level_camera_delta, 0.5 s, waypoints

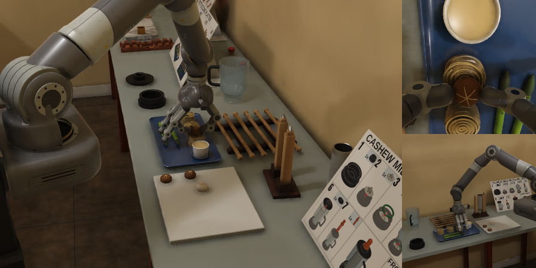R -17 820 1485, -3 100 0, -97 -3 -23, 28, tips 0 -29 158, 30 106 171, 0 22 160, -30 107 170. Base. Camera 1672, 0 49 87, 100 0 0

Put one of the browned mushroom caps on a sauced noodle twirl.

R500505500500500500507t500496500i500500500m500504500r500500500 B500500500
